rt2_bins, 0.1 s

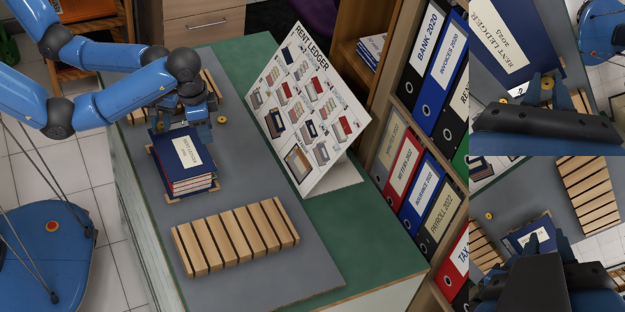R 656 -146 240, 23 3 -97, 7 -100 -1, 34. L 534 -10 122, 0 0 -100, -96 28 0, 24. Base. Camera 663 -1154 1309, 4 66 -75, 100 -1 5

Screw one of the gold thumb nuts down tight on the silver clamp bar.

0 128 128 128 128 128 128 163 128 128 128 128 128 82 255 128 128 128
